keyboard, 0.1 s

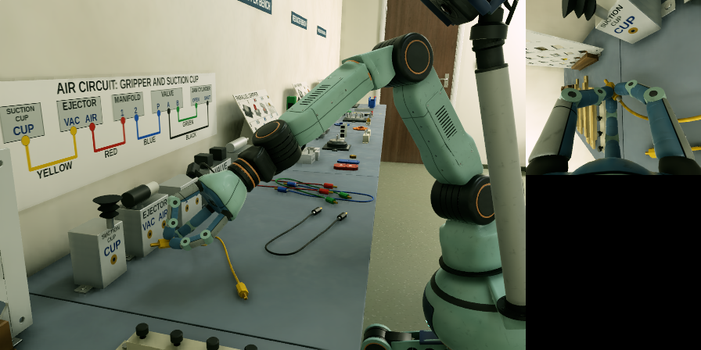R -149 278 633, -70 53 -48, 52 84 17, 6, tips 0 -8 141, 12 4 143, -12 3 143. Base. Camera 371, 0 26 97, 100 0 0

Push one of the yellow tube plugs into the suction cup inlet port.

> a3 r1 w2 e6 z3 index 0 0 -1
